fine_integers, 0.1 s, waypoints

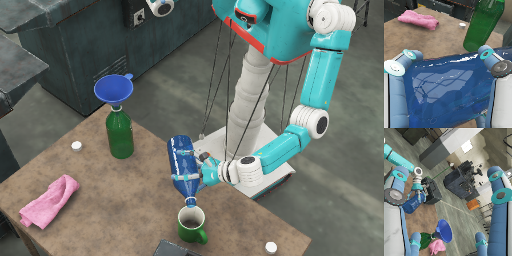R 383 -102 502, 28 96 -7, 95 -27 15, 126, tips 0 -73 123, 72 0 123, 0 72 123, -72 0 123. L 586 306 131, 56 -71 -43, -25 -64 73, 108, tips 0 60 126, 52 0 124, 0 -61 126, -62 0 124. Camera 1010 862 1167, -40 -50 -76, -82 58 5
38299,-10204,50241,-14157,-12394,-14811,12610,0,-7254,12323,7235,0,12329,0,7235,12329,-7235,0,12329,58580,30597,13056,21201,396,8068,10836,0,6041,12555,5164,0,12378,0,-6135,12590,-6200,0,12399

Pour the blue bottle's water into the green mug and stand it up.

38282,-10173,50286,-14150,-12397,-14820,12610,0,-7253,12323,7235,0,12329,0,7235,12329,-7235,0,12329,58538,31068,12942,20588,854,7414,9328,100,5186,12703,3634,600,12360,400,-5793,12694,-4442,600,12470
